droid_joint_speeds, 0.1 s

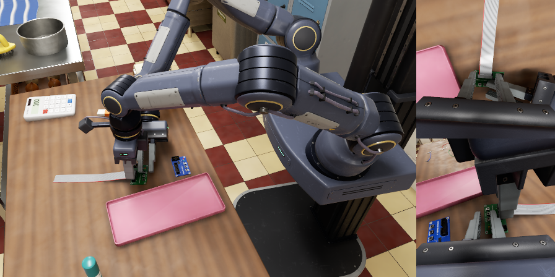R joints 6 61 18 87 48 30 59, 553 68 835, 14 85 -51, 98 -18 -1, 16. L joints -4 55 19 71 140 -64 25, 589 81 859, 7 -1 -100, -18 -98 0, 35. Torso joints 465. Camera 531 689 1526, -16 -70 -70, -98 21 1

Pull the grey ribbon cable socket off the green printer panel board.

[0.00, 0.00, 0.00, 0.00, 0.00, 0.00, 0.00, 0.85, 0.01, 0.08, -0.02, -0.02, -0.03, 0.06, 0.01, 0.68, 0.000]
